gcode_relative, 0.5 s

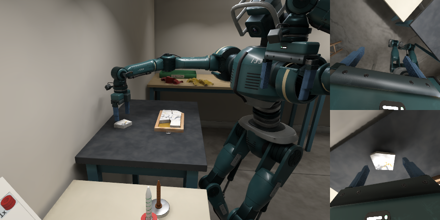R 611 -274 57, -1 0 -100, -65 -76 1, 94. L 292 333 308, 0 0 -100, 0 -100 0, 110. Base. Camera 784 723 444, -35 -87 -34, -93 37 1

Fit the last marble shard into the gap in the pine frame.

T1 G91 G1 X7.1 Y-3.6 Z-1.3 A0.2 B-0.3 C2.7 S94.3
